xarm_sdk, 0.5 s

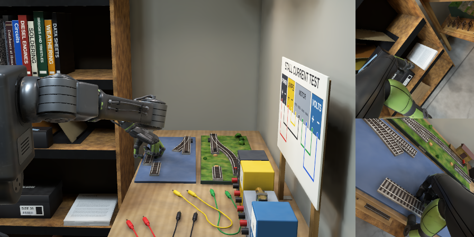R 525 -433 6, -1 0 -100, -11 -99 0, 24, tips 16 20 107, 16 74 108, 7 44 74, -10 40 66, -22 39 59. L 452 28 109, 0 1 -100, -87 49 1, 96, tips 15 12 123, 21 -106 124, 4 -106 125, -12 -107 122, -28 -104 102. Base. Camera -908 -428 509, 97 -8 -24, -8 -100 0
right.set_servo_cartesian([525.4, -432.7, 5.5, 179.7, 0.3, -6.6])
right.set_gripper_position(211)
right.move_thumb(16.3, 19.9, 106.9)
right.move_index(16.4, 73.7, 107.8)
right.move_middle(6.5, 43.7, 74.0)
right.move_ring(-9.8, 40.3, 66.0)
right.move_little(-21.5, 39.1, 59.1)
left.set_servo_cartesian([452.5, 28.5, 109.3, 179.6, 0.1, -119.5])
left.set_gripper_position(850)
left.move_thumb(15.1, 12.0, 123.1)
left.move_index(21.1, -105.7, 124.2)
left.move_middle(4.0, -106.2, 125.3)
left.move_ring(-12.5, -106.9, 121.6)
left.move_little(-28.1, -104.4, 102.2)
base.move(0.0, 0.0, 0.0)

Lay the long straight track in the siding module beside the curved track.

right.set_servo_cartesian([525.5, -432.5, 4.0, 179.8, 0.2, -6.6])
right.set_gripper_position(137)
right.move_thumb(17.3, 25.9, 105.9)
right.move_index(17.3, 66.8, 107.6)
right.move_middle(6.5, 43.7, 74.2)
right.move_ring(-9.9, 40.0, 65.3)
right.move_little(-21.3, 38.7, 58.9)
left.set_servo_cartesian([452.4, 28.5, 109.4, 179.6, 0.1, -119.5])
left.move_thumb(15.0, 11.9, 123.1)
left.move_index(21.1, -105.6, 124.2)
left.move_ring(-12.6, -106.9, 121.5)
left.move_little(-28.2, -104.4, 102.2)
